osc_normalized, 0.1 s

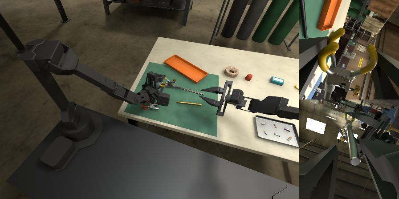R 360 -22 137, 4 99 -10, -84 -2 -54, 25. L 375 165 134, 92 -33 -19, 23 6 97, 46. Camera -137 29 639, 58 24 -78, 38 -93 0

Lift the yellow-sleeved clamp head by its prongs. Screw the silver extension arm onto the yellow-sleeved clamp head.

[0.001, 0.000, -0.005, -0.005, -0.001, -0.002, 0.89, 0.000, 0.000, 0.000, 0.000, 0.000, 0.000, -0.10]
